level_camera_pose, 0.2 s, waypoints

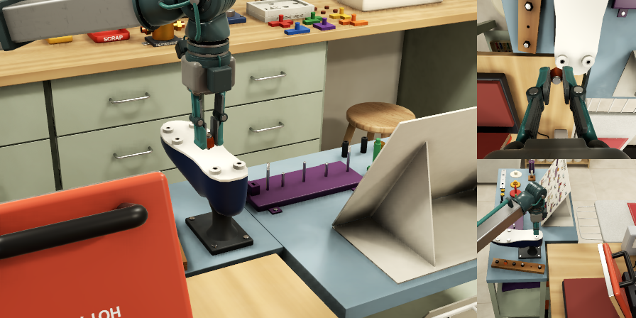R -43 457 1017, -1 100 0, 87 0 50, 15. Base. Camera 667, 0 44 90, 100 -1 0
R489614504499600500587500550015 B500500500

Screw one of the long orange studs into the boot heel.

R492618505500600500567500574000
